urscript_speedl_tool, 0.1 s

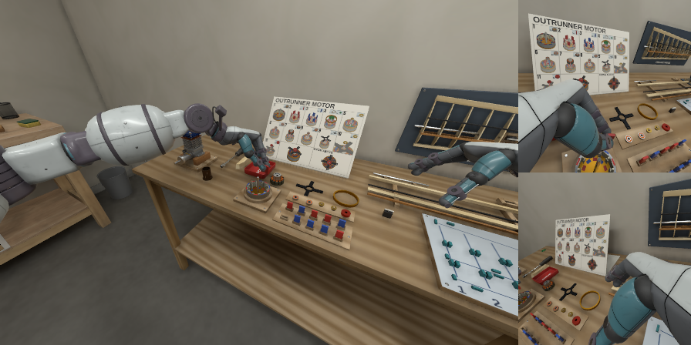R 414 259 366, -66 74 15, 24 1 97, 119, tips 21 -14 152, 30 130 154, 6 130 155. L 17 315 546, 54 75 -39, -57 -2 -82, 0, tips 21 -44 154, 25 -63 155, 9 -55 79. Base. Head 29 32. Camera 436, 0 54 84, 100 0 0

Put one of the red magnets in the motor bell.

speedl(in_tool([0.000, 0.000, 0.000, 0.00, 0.00, 0.00]), a=5) # right
rq_move(0) # right
set_thumb([0.000, 0.000, 0.000]) # right
set_index([0.000, 0.000, 0.000]) # right
set_middle([0.000, 0.000, 0.000]) # right
speedl(in_tool([-0.101, -0.020, 0.064, 0.00, 0.00, 0.00]), a=5) # left
rq_move(255) # left
set_thumb([0.000, 0.000, 0.000]) # left
set_index([0.000, 0.000, 0.000]) # left
set_middle([0.000, 0.000, 0.000]) # left
set_base([0.000, 0.000, 0.00])
set_head([0.00, 0.00])
